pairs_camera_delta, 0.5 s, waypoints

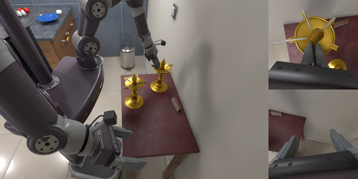R -3 168 408, 76 36 54, 34 48 -81, 94. L 157 -165 959, 45 68 57, -25 71 -65, 11. Base. Camera 795, 1 -67 -74

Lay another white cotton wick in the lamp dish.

R: position x=+0 y=+0 z=+0 | L: position x=-2 y=-11 z=-12 rotation rx=+0.0 ry=-0.1 rz=+0.0 grip=-1 | base forward=+0 left=+0 turn_left=+0.0
